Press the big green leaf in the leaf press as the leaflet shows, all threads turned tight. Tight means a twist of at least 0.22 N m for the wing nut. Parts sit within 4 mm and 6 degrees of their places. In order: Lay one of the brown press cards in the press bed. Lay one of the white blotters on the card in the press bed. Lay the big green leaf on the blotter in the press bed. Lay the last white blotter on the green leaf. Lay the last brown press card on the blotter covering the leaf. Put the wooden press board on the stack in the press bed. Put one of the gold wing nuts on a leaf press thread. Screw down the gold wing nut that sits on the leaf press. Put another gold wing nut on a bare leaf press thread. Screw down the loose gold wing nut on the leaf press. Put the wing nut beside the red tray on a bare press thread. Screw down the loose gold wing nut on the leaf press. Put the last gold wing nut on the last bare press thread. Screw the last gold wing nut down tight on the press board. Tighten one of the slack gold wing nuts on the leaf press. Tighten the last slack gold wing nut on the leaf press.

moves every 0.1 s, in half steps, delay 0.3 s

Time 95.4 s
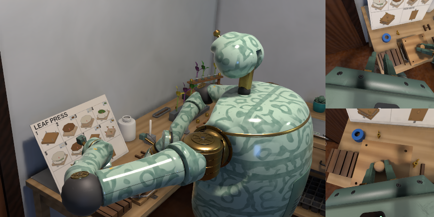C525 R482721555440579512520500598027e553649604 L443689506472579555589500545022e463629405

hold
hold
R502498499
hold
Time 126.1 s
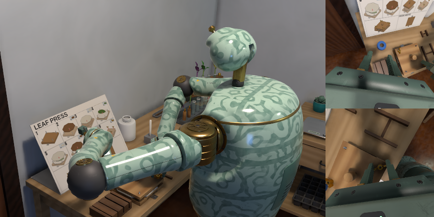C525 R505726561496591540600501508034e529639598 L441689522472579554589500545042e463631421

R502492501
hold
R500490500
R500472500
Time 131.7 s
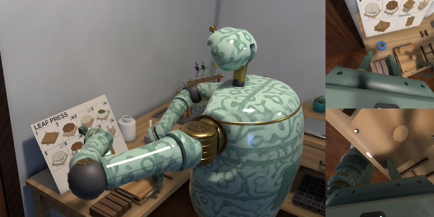C525 R504726552500600499454501589042e541650611 L442689522472579554589500545042e463631421

R550500522
R539500509
R526500491
R521500471
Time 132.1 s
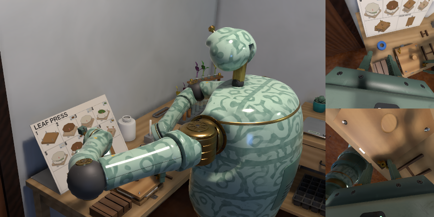C525 R509726558500600499454500589042e546650617 L442689522472579554589500545042e463631421

R517500463
R507500469
R487498473
R461498470
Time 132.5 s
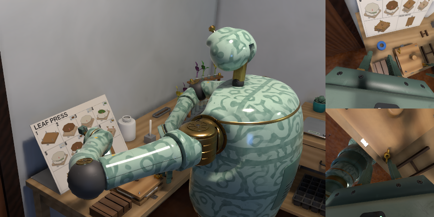C525 R514727554500600500454500589043e545650616 L441689522472579554589500545042e463631421

R451498476
R462498489
R474500509
R482500528
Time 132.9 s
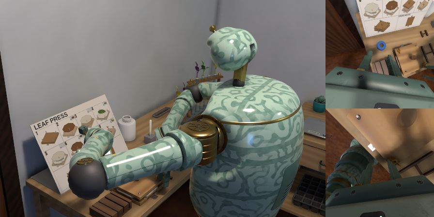C525 R508727549500600500454500589042e540651610 L442689522472579554589500545042e463631421

R486500535
R495498532
R515500529
R540500528
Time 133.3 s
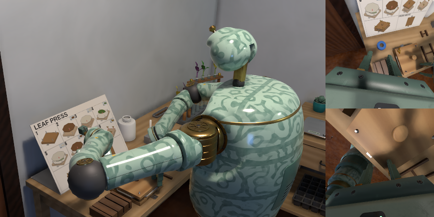C525 R503727552500600499454501589042e541651611 L442689522472579554589500545042e463631421

R545500525
R529500515
hold
hold
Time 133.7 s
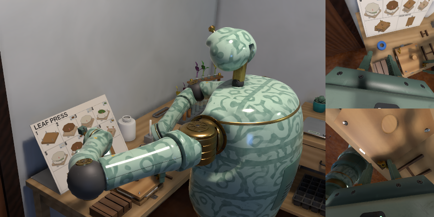C525 R509727558500600499454500589042e546650617 L442689522472579554589500545042e463631421

hold
hold
R509498498
R517498492
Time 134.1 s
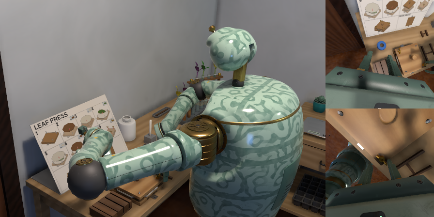C525 R510727558500600500454500589042e547650617 L441689522472579554589500545042e463631421

R523500479
R522500467
R512500466
R498500470
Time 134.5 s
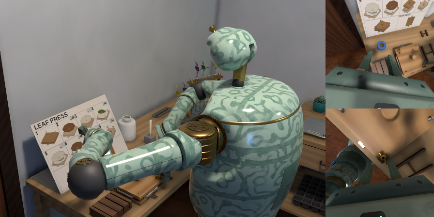C525 R512726557500600500454500589043e547650617 L442689522472579554589500545042e463631421

R473500471
R454498472
R457498484
R469498499
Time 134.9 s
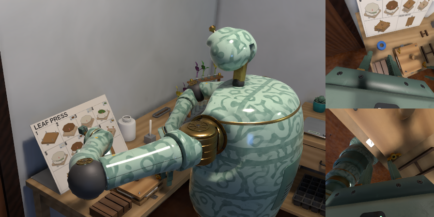C525 R512727551500600500454500589043e542651613 L442689522472579554589500545042e463631421

R479500521
R482500534
R490500535
R501500532
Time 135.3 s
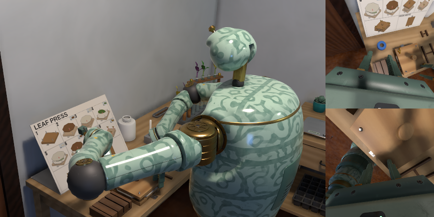C525 R505727550501600499454501589042e540651610 L442689522472579554589500545042e463631421

R527500529
R546500530e536504533
R533500524
R507502512
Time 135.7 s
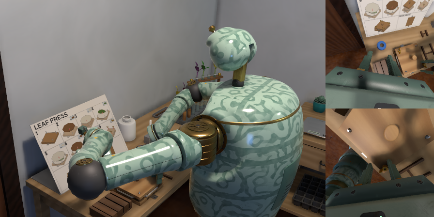C525 R505727556500600499453501589042e543650614 L441689522472579554589500545042e463631421

R484504504
R479504500
R487500501
hold
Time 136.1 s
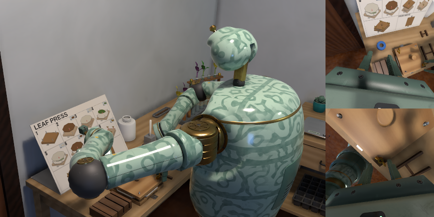C525 R507727559500600499454501589042e547651617 L442689522472579554589500545042e463631421

hold
R500500500500500500460
R500500500500500500460
R500500500500500500463
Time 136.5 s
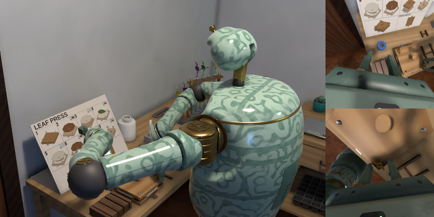C525 R506727559500600500454500589042e546651616 L442689522472579554589500545042e463631421

hold
R501500502502504501500
R502500501500520500500
R502500501500540500500
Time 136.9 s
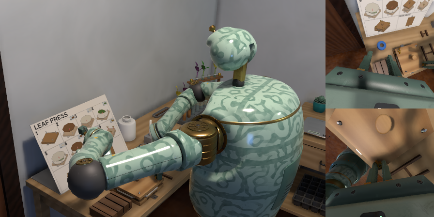C525 R506727559500600499454501589013e546651616 L442689522472579554589500545042e463631421

R501500502500562500500
R501500502500580500500
R501500502500586500500
R501500502502584501500
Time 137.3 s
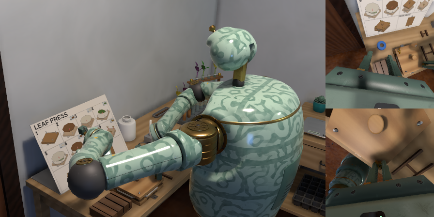C525 R506727559500600499479501598013e546651616 L442689522472579554589500545042e463631421

R501500502502586501500
R501498502500586500500
R501498502500574500500
R501498502500556500500
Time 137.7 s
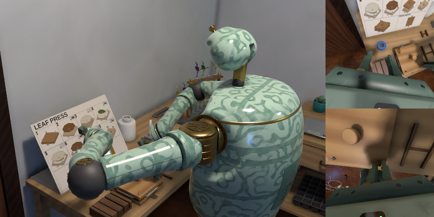C525 R506727559500600499539501592013e545650616 L442689522472579554589500545042e463631421

R501498502502534501500
hold
hold
hold
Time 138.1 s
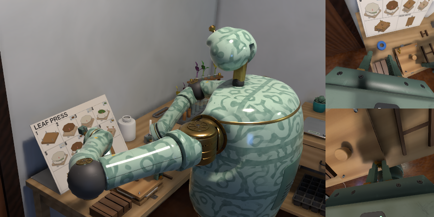C525 R505727559500600499571501571014e545649616 L442689522472579554589500545042e463631421

R501498502500522500500
R501498502500542500500
R501498502500558500500
R501498502500566500500
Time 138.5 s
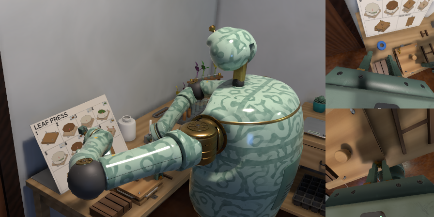C525 R505727559500600500575501567014e545649616 L442689522472579554589500545042e463631421

R501498502500562500500
R501498502500552500500
R501498502500534500500
hold
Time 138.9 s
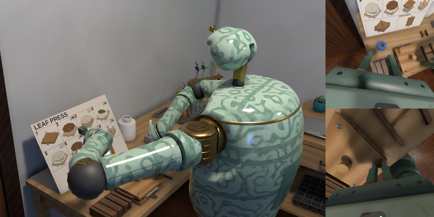C525 R505727559499600500595501533014e544648616 L442689522472579554589500545042e463631421

hold
R501498502501506498528
hold
hold
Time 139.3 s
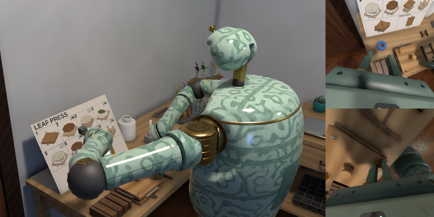C525 R505727559499600500598501521014e544648616 L442689522472579554589500545042e463631421

hold
R500498500
R500486500
R501470502501500502500
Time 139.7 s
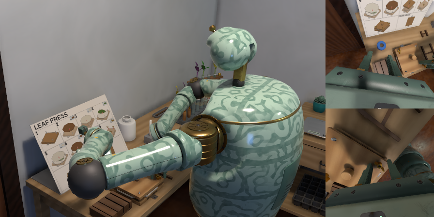C525 R506727559500600500598500519042e544648616 L442689522472579554589500545042e463631421

R502454513503492505500
R503448526505484505500
R504454543510476509500
R506464554513470512500
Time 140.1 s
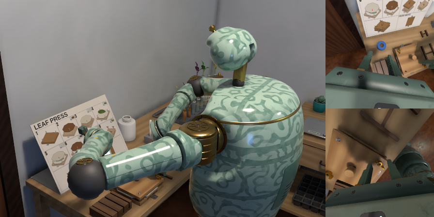C525 R506722560498600501598501521042e545644617 L442689522472579554589500545042e463631421

R506470560513468514500
R505472562513466514500
R505472562515466515500
R503472561515466513500
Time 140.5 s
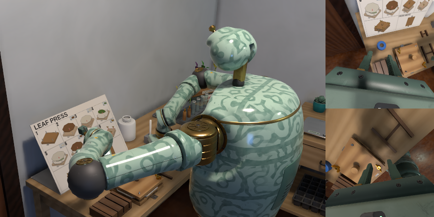C525 R506713571489599507591507540042e551637624 L442689522472579554589500545042e463631421

R504474559513466512500
R504472559513466514500
R504472557513468514500
R504472557513470514500
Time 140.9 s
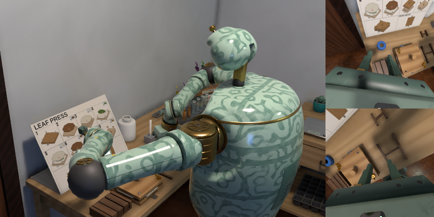C525 R507707586475596513575511566042e563634632 L442689522472579555589500545042e463631421

R504472557515468515500
R504472557515466515500
R504472557513466514500
R506472558513466514500
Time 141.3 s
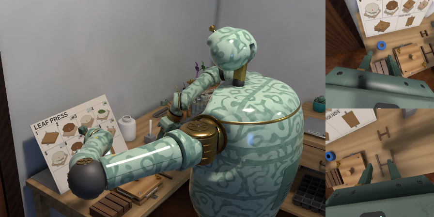C525 R508701597463592514558511581042e579633638 L442689522472579555589500545042e463631421

R506470558515466515500
R504470557515466515500
R504472557515466513500
R504474551513468512500
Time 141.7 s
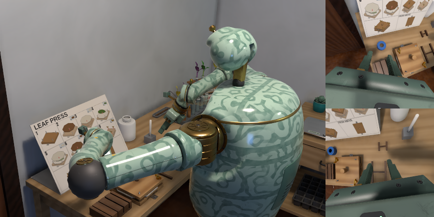C525 R509695611448585511532507595042e596631640 L442689522472579554589500545042e463631421

R503478540509476511500
R503486526506484508500
R502492513
R501496504502498501500
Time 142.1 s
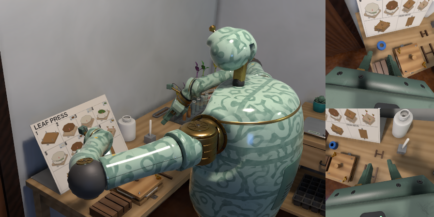C525 R509690620439579506512501599042e609630639 L442689522472579554589500545042e463631421

hold
R501500498
hold
hold
B500499500
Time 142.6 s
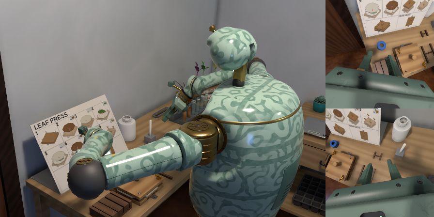C525 R509689621439579506510500600042e611630639 L442689522472579554589500545042e463631421

B498495500
B496490500
B495485500
B493480500
B491474500
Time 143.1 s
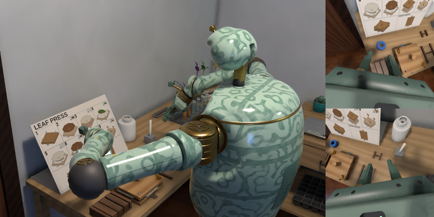C525 R511689622439579506510500600042e613630640 L443689523473579555589500545042e465631423

B490470500
B489466499
B487463499
B486459500
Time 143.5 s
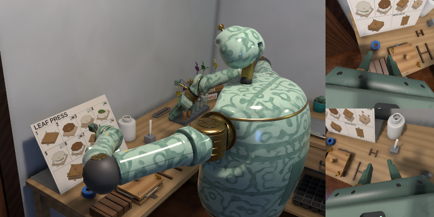C525 R520689629439579506510500600042e621630647 L452689530472579555589500545042e473631429

B485456500
B484453499
B483452499
B483450500
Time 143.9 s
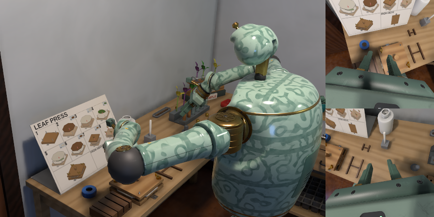C525 R535689640439579506510500600042e636630658 L467689541473579555589500545042e488631440

B483449500
B483449499
B483450499
B483451500
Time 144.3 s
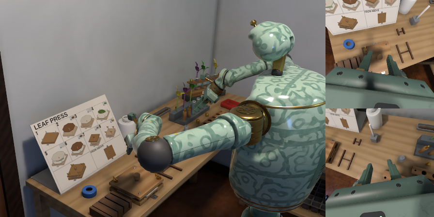C525 R553689654439579506510500599042e654630671 L485689555473579555589500545042e505631454

B484453500
B485455500
B486459499
B487462499
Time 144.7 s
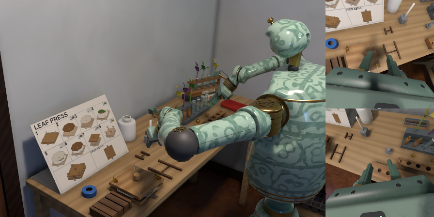C525 R571689667439579506510500599042e672630685 L503689568473579555589500545042e523631468

B488465500
B489469500
B491474500
B493478499
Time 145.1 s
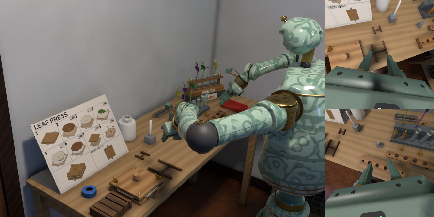C525 R585689678439579506510500599042e687630695 L517689579473579555589500545042e537631478

B494483500
B496489500
B498494500
hold
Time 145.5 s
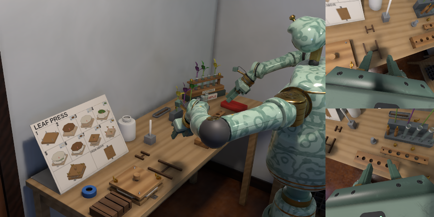C525 R594689685439579506510500599042e695630701 L525689586473579555589500545042e545631485

hold
hold
hold
hold
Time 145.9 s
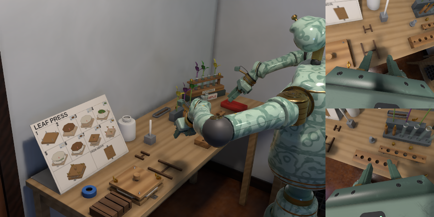C525 R595689685439579506510500599042e696630702 L526689587473579555589500545042e547631486

R510500515500506500492
R521504535500512500500
R536506562498522499500
R549508585499530498500
R555510593499534498500
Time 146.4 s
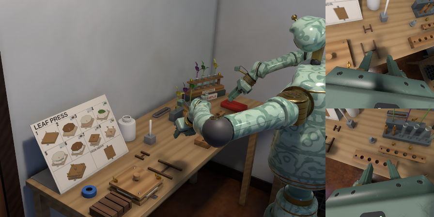C525 R596689688439579508513500599034e699630702 L526689587473579555589500545042e547631486

R555510593501534498500
R557510597501536498500
R559512600499536498500
R557520593499538498500
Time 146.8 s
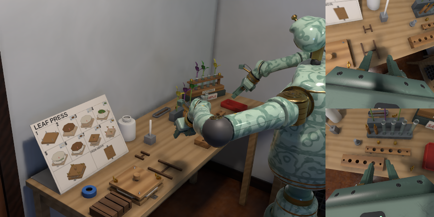C525 R606691705443580520534501594034e709630699 L526689587473579555589500545042e547631485

R550530581501538498500
R535552558501534498500
R523574538501532498500
R514590523499534498500
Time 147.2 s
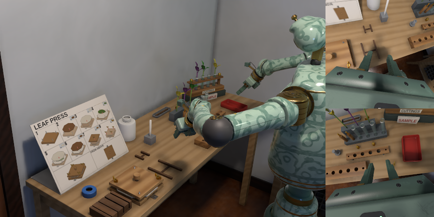C525 R618695726452581534559501581034e713631697 L526689587473579555589500545042e547631485

R513594514499532498500e452522515
R508574509500524500500e459518511
R505548505502516501500
R504524501500508500500
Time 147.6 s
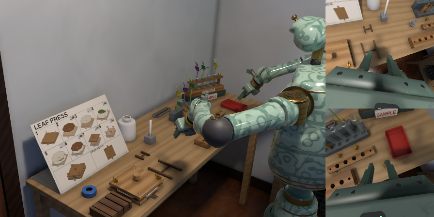C525 R623712734463582544577501564034e706635700 L526689587473579555589500545042e547631486

hold
R501500498
hold
hold
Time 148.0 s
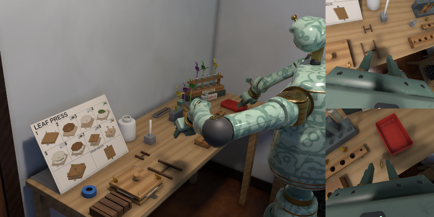C525 R624721735468582547583501556034e702637700 L526689587473579555589500545042e547631486

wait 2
R498512501
R495528505
R490548506
R490560507500502500500
